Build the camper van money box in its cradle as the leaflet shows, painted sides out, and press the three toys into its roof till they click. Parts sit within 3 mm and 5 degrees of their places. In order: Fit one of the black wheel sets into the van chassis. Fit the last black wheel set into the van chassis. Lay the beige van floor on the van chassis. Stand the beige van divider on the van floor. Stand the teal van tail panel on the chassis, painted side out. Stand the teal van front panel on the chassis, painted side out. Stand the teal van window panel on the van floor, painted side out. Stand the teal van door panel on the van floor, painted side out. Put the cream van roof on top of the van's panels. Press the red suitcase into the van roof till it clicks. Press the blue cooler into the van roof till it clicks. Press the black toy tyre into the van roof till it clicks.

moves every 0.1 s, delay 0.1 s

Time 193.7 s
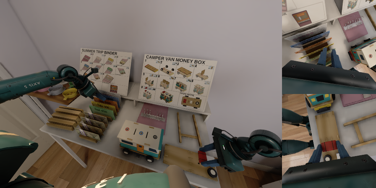C539 R562622294456589513529501596047e631543236 L448596360540587529559500419016e377546286 E516539

R454480514e486487543
R452480514
R452481514
R452481515
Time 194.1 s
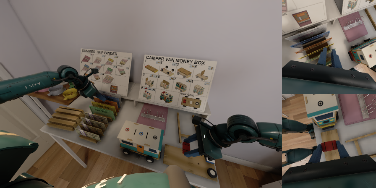C539 R541614300456589512529501596047e623539256 L448597360540587529559500419016e377546286 E516539

R452480515e471489541
R452480515e468487539
R453480515e467490535
R452480514e464491533
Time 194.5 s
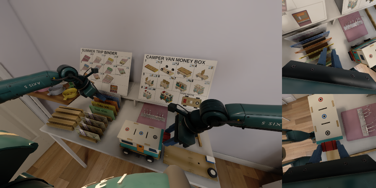C539 R520604307456589512529501596047e609533273 L448596360540587529559500419016e377546285 E516539

R452481514e462490530
R452481515e459489527
R452481515501500501500e459489523
R453481515e458492520
